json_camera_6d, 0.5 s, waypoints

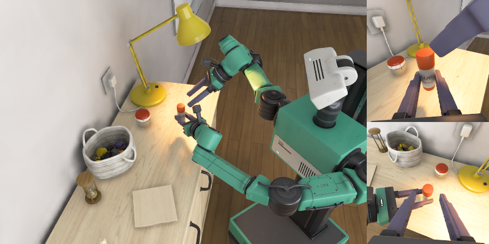R 27 -87 1137, -69 53 49, -3 -70 71, 50. L -8 -22 1200, -41 -33 85, 89 -34 30, 28. Camera 1717, -4 -71 -70
{"right": {"position": [0.027, -0.087, 1.137], "rotation": [-0.724, -0.477, -0.498, -0.029, -0.701, 0.713], "gripper": 0.050}, "left": {"position": [-0.008, -0.022, 1.200], "rotation": [-0.194, -0.878, -0.437, 0.891, -0.345, 0.296], "gripper": 0.028}}

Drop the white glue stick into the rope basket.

{"right": {"position": [-0.007, -0.059, 1.163], "rotation": [-0.724, -0.477, -0.498, -0.029, -0.701, 0.712], "gripper": 0.050}, "left": {"position": [-0.007, -0.022, 1.200], "rotation": [-0.194, -0.878, -0.437, 0.891, -0.345, 0.296], "gripper": 0.018}}
